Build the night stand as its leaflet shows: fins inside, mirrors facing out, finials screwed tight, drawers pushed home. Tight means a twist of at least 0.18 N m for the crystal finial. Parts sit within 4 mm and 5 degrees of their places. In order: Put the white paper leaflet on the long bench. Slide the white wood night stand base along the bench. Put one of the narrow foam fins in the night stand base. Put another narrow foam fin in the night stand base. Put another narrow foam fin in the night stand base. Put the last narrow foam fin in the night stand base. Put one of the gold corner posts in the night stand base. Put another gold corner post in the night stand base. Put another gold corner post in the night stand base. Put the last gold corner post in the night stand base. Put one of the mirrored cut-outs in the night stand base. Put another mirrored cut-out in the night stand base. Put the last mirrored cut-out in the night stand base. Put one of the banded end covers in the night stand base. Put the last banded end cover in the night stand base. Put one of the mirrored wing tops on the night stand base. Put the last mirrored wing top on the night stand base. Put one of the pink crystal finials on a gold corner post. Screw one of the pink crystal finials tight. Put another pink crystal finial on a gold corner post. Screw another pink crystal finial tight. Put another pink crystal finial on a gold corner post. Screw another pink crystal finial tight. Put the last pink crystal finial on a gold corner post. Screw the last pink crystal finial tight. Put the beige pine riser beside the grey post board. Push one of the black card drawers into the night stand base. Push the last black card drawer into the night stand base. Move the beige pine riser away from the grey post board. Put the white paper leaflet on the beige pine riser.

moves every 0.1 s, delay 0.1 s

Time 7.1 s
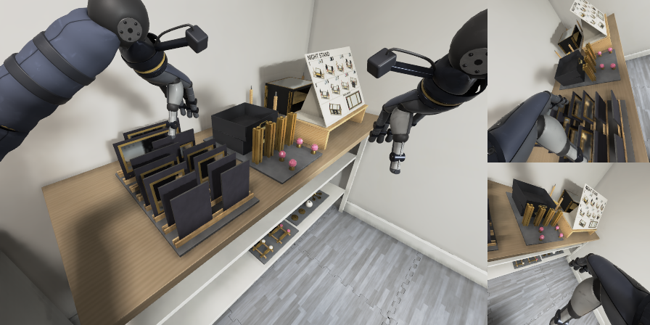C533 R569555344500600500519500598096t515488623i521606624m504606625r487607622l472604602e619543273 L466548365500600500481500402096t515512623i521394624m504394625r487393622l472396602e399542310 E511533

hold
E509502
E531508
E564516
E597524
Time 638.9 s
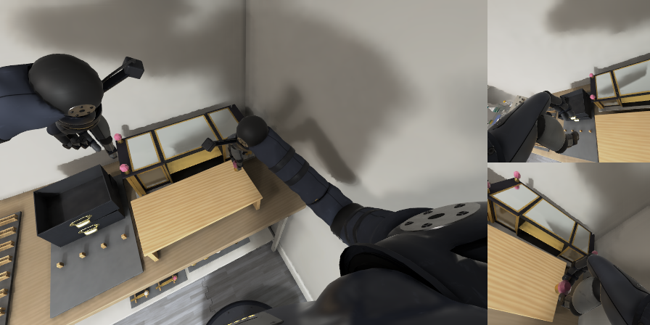C551 R494639360503599490470510595021t515526624i524563625m506561626r490543556l478542551e560622304 L425588329499600500582500443029t515475624i524432625m507431625r490460566l479461560e382540267 E475552

B548500501
Rt500513497 B553500501
B554500501
B549500501
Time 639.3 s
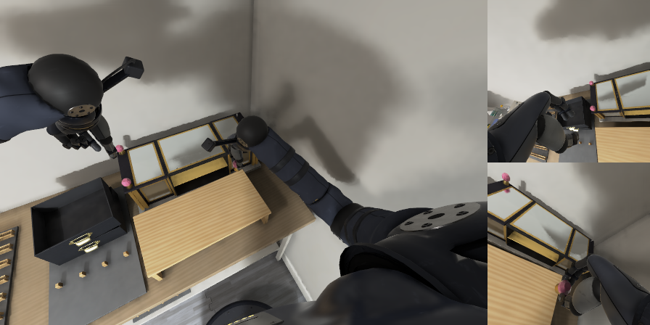C552 R495640359503599489470511595021t515526624i524563625m506561626r490543556l478542551e561622302 L426589329500600499582500443029t515475624i524432625m507431625r490460566l479461560e383540265 E475552

B539500500
B525500500
B510500502
B501500511
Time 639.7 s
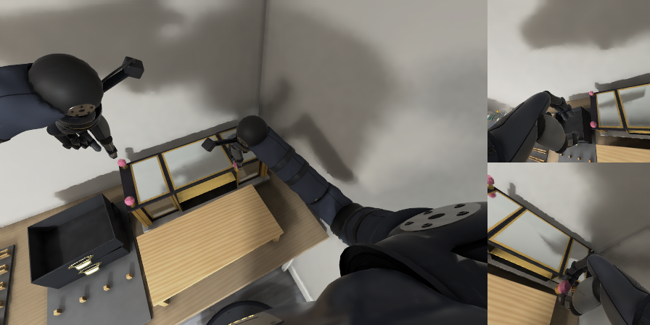C552 R495640359503599489470511595021t515526624i524563625m506561625r490543556l478542551e562622300 L426589329500600499582499443029t515475624i524432625m507431625r490460566l479461560e384540262 E475552

B499500526
R499498497 B499500544
L496501500 B500500557
B500500563
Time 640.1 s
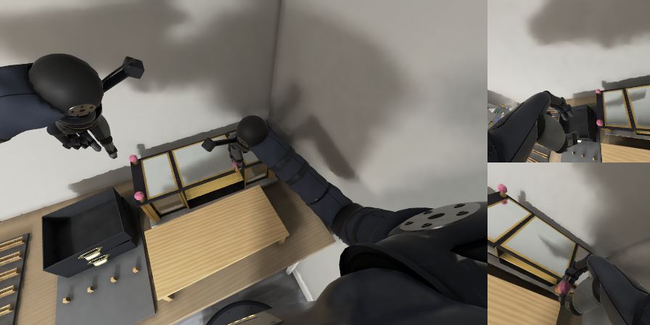C552 R494639360503599490470511595021t515526624i524563625m506561625r490543556l478542551e559622303 L425588329499600500582500443029t515475624i524432625m507431625r490460566l479461560e382540261 E475552

L497501500 B500500562
R500499499 B500500555
R502498498501499500500 B500500542
B500500524
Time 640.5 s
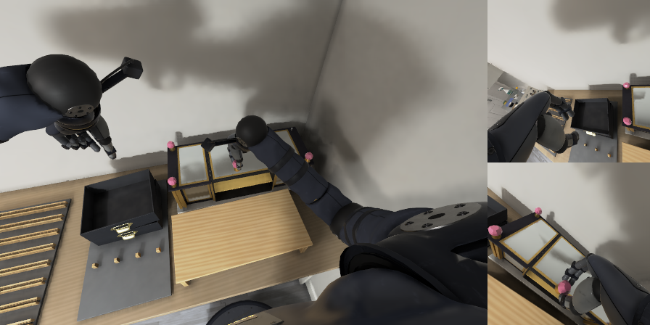C552 R494639359503599490470511595021t515526624i524563625m506561625r490543556l478542551e561622302 L425589329500600500582500443029t515475624i524432625m507431625r490460566l479461560e383540262 E475552

R503500501 L503500502
R503501502 L503500504
hold
hold
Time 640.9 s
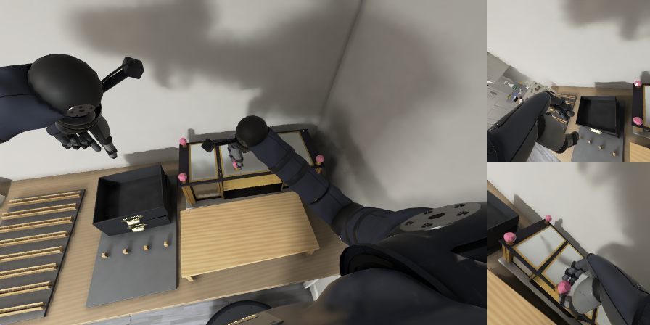C552 R495639359503599490469510595021t515526624i524563625m506561625r490543556l478542551e562622301 L426589329500600500582500443029t515475624i524432625m507431625r490460566l479461560e384540264 E475552

R499499498500501500500
R499499498
hold
hold
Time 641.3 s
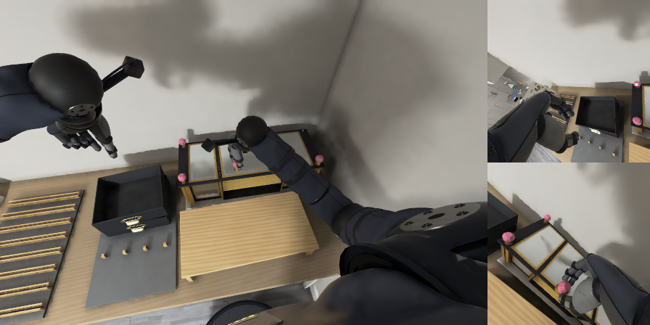C552 R495639359503599490470510595021t515526624i524563625m506561625r490543556l478542551e562622301 L426588329500600500582500443029t515475624i524432625m507431625r490460566l479461560e384540264 E475552

hold
hold
R507499505
R515499513500499500500
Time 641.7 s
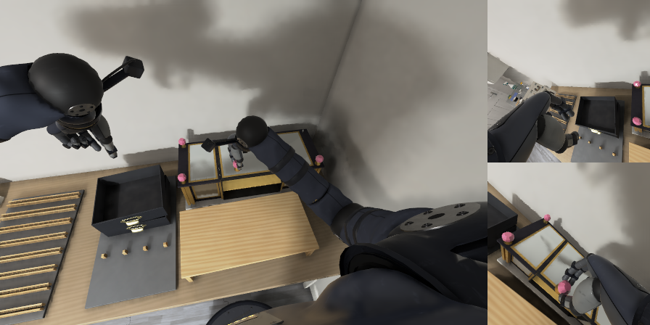C552 R495639359503599490470510595021t515526624i524563625m506561625r490543556l478542551e562622301 L426589329500600500582500443029t515475624i524432625m507431625r490460566l479461560e384540264 E475552

R526500523
R535501531500499500500
R542501538500498500500
R546500541
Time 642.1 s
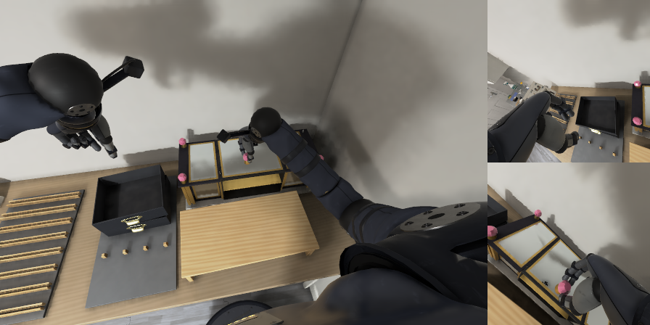C552 R505639368504599490469511595021t515526624i524563625m506561625r490543556l478542551e568619303 L426589329500600500582500443029t515475624i524432625m507431625r490460566l479461560e384540264 E475552

R547500541501499500500
R546501541501498500500
R546501541
R547502541500499501500
